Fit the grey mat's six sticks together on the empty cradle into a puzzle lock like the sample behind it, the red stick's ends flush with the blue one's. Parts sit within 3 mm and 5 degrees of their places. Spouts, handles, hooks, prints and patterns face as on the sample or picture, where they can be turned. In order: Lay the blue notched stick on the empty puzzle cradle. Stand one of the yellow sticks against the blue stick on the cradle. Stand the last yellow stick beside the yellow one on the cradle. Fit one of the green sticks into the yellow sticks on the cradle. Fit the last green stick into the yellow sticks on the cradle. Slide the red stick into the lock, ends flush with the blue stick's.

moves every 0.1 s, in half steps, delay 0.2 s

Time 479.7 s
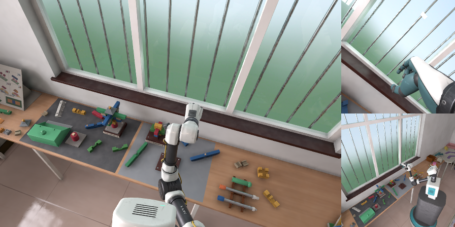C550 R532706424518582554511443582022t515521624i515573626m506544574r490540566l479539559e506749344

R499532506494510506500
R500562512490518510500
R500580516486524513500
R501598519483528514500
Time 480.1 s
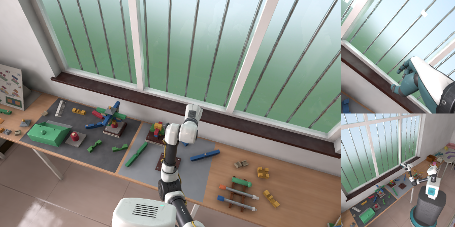C550 R532709424519583552514445582022t515521624i515573626m506544574r490540566l479539559e506750343

R502602522482530515500
R503608520482530515500
R504608521482530515500
R504608523482530515500
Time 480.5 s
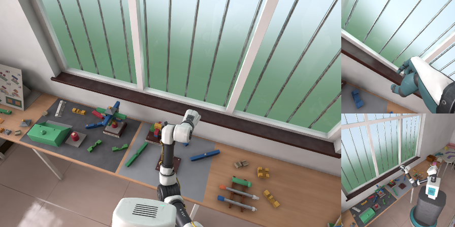C550 R532728428518590540533456583022t515521624i515573626m506544574r490540566l479539559e505755339

R504606523482530515500
R504608521481532517500
R503606520481532517500
R504606521482530515500
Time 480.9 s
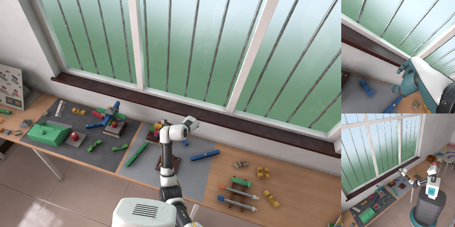C550 R533750432515596525554471579022t515521624i515573626m506544574r490540566l479539559e508759337

R504606521482530515500
R505600519484528516500
R504592518485528515500
R502570513490520510500
